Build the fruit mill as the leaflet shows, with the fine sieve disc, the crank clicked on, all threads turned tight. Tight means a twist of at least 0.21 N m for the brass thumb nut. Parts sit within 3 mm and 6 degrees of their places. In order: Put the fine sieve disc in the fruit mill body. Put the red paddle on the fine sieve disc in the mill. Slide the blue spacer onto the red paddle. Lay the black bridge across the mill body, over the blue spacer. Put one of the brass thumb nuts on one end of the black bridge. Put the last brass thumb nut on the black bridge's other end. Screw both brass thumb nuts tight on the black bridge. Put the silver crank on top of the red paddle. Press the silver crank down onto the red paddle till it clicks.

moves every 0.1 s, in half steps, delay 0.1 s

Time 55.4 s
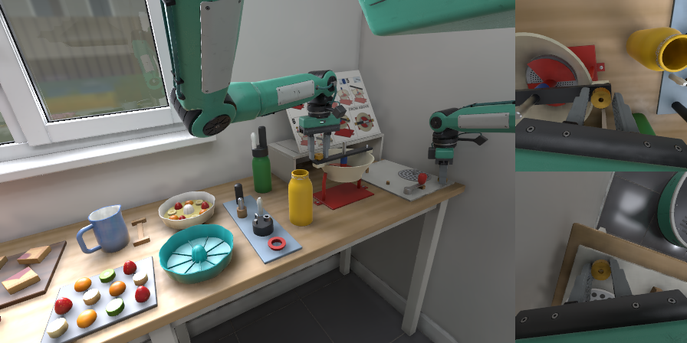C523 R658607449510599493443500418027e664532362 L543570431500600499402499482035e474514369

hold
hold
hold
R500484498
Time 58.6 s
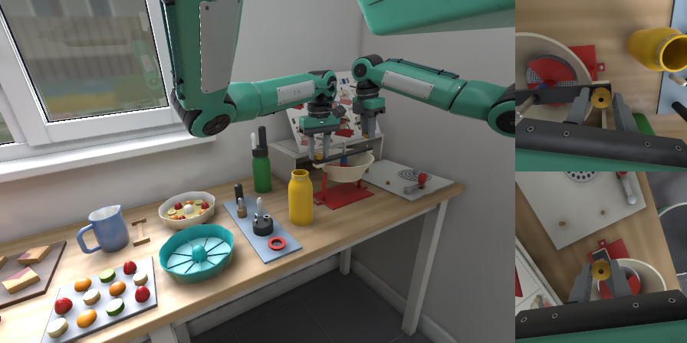C523 R590565454512599502518500402027e640532383 L543570431500600499402500482035e474514369

R498530498
R498522498
R500508498
R498502498
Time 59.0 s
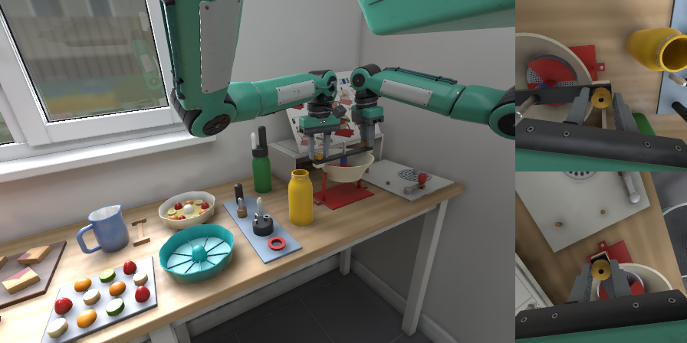C523 R590570454512599502518500402027e640533381 L543570431500600499402499482035e474514369

hold
hold
Re490502500
Re470512487 Le505504497
Re450520477
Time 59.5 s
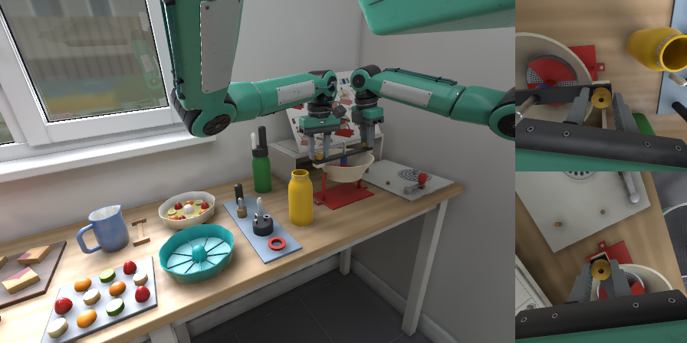C523 R590570454512599502518500402027e638534380 L543570431500600499402500482035e474514369

R496498499e442522473
Re448516477
hold
hold
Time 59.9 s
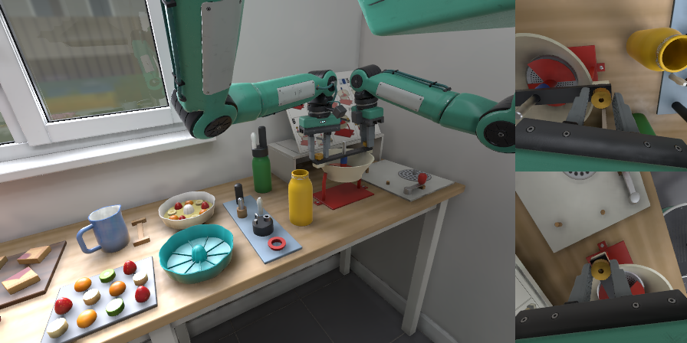C523 R590570454512599502517500402027e629537375 L543570431500600499402500482035e475514369

hold
R496498499498500508512 L498498498500508500500
R496496499499500514500 L498498498500514500500
R496496499499500516500 L498498498500518500500
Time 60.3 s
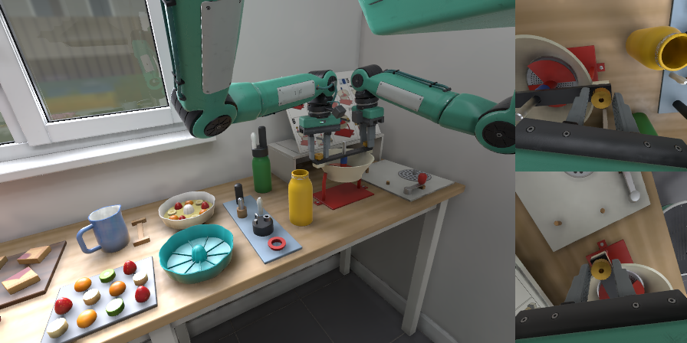C523 R590569454507600502517500402039e629537374 L543570431499600499401499487035e474514369

R499498496497492514497 L500498498500518500500
R499498496498452510500 L500498498500518500500
R500498498499410504500 L500498498500518500500
R502496500500390500500 L500498498500518500500
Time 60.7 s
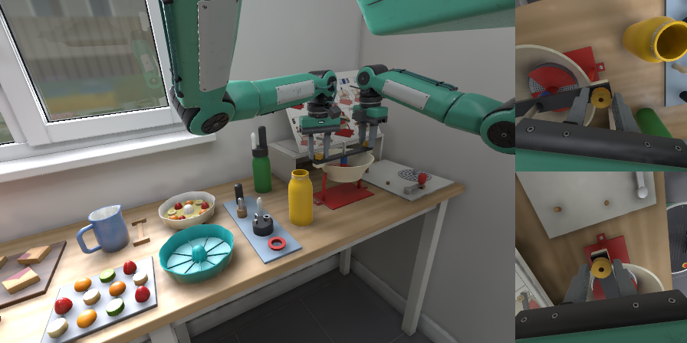C523 R589569454500600501558500418036e635536376 L543570431499600499400499502035e474513370

R500498498500386500500 L500498498500518500500
R501498496498386500500 L498498498500518500500
R501498496498384500500 L499498496500518498500
R500498498500384500500 L499498496500518498500
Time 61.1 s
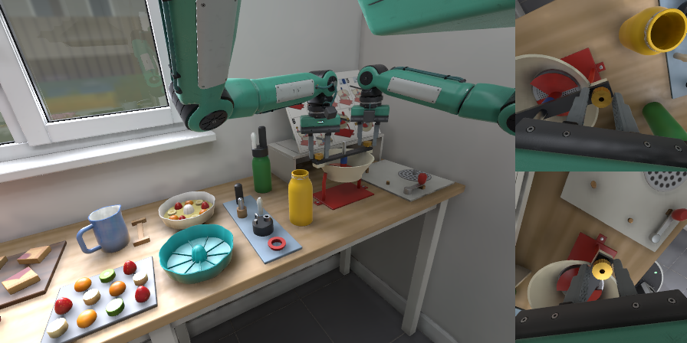C523 R590569454500600500597500477036e647530383 L543570431500600499401500513035e473511371

R498498498500384500500 L498498498500518500500
R498498498500386500500 L498498498500518500500
R498498498500386500500 L498498498500518500500
R500496498500384500500 L498498498500518500500
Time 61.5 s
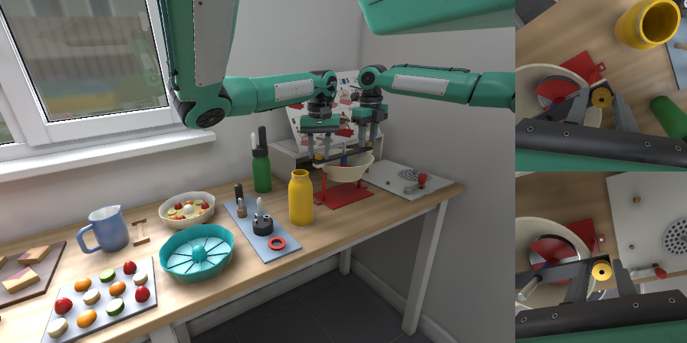C523 R589570454500600501582499557036e657522390 L543570431500600499404500526035e472510372

R501496496498384500500 L498498498500518500500
R500498498498386500500 L498498498500518500500
R498498498500386500500 L498498498500518500500
R498496498500386500500 L498498498502518500500
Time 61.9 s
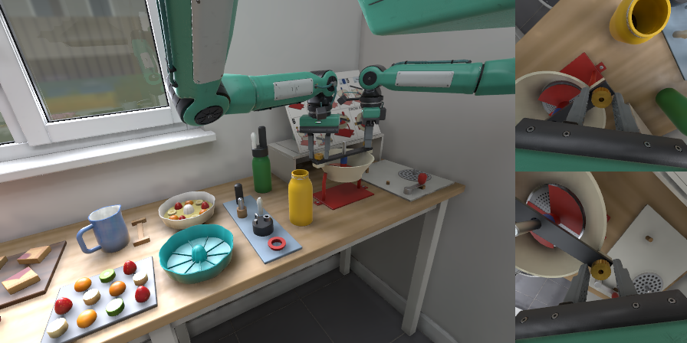C523 R590570454500600500511500599036e662514396 L543570431499600499408500539035e472509373

R498496498500402500500 L498498498502526498500
R498498498500480500500 L498496498500562498500
R497498497500568500489 L498496498500600500490
R497498495500614500500 L498498498500618500500e493468523
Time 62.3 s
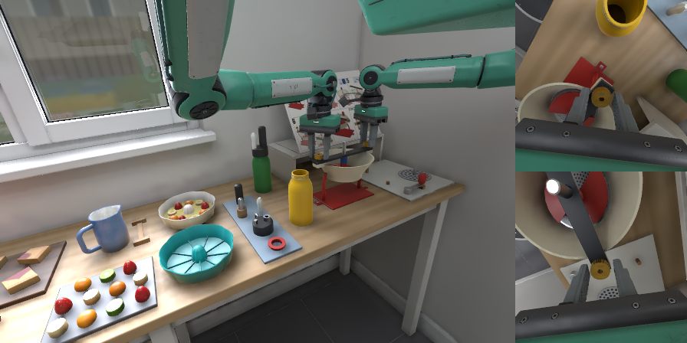C523 R590569454500600500495500600027e663512398 L543570431500600500433500574027e469504376

R498496498502622500500 L498498498500622500500
R498496498502622500500 L498498498500622500500
R498496498502624500497 L498498498500622500496
R498496498500624500500 L498498498500622500500
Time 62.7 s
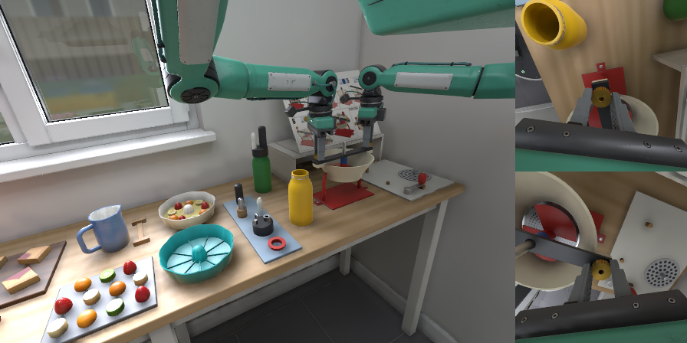C523 R590570454501600500582499558027e658521391 L543570431500600500526500596027e467497380

R497496497500622502500 L498498500500622500500
R497496497502622500500 L500498500500624500500
R497496497502624500500 L500498500500624500500e503472517
R496496499502622502500 L500498500500622500500
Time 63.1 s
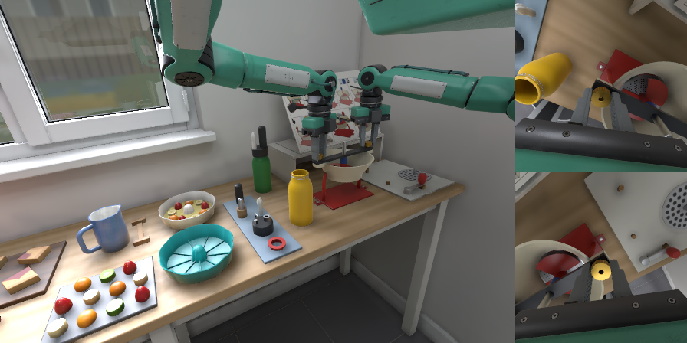C523 R590570454501600500596500472027e649529384 L543570431500600499592501539027e467490384

R496496499502622502500 L500498500500622500500
R496496499502622502500 L502498500502624500500
R496496499500608502508 L502498500502608500510
R496496499500524500500 L502498500500524500508
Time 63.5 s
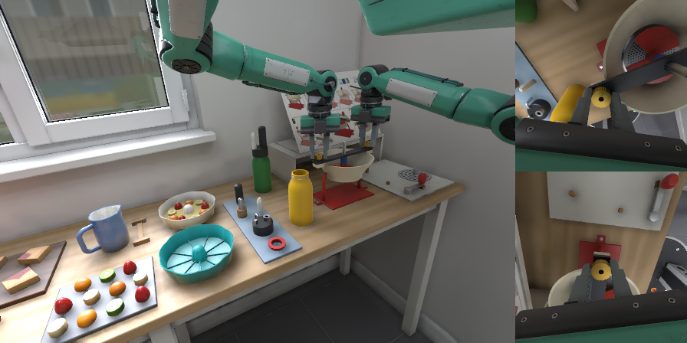C523 R590569454500600500552500414035e636536376 L543570431499600500594500466037e467484387

R498498498500432500500e539482527 L502498500500432500500
R502498498500386500500 L502498498500386500500
R503498497500378500500 L501498496502378500500e498536481
R499496496500376500500 L499498496502376500500
